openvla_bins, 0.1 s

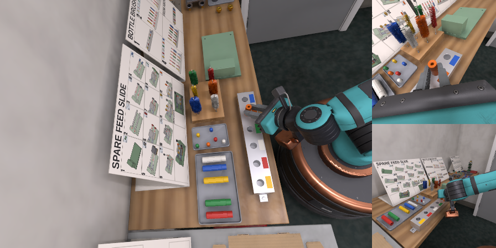R 218 -47 725, -49 -21 85, 67 -72 20, 19. Camera 731, -18 -43 -89

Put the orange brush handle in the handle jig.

128 128 128 127 128 128 79
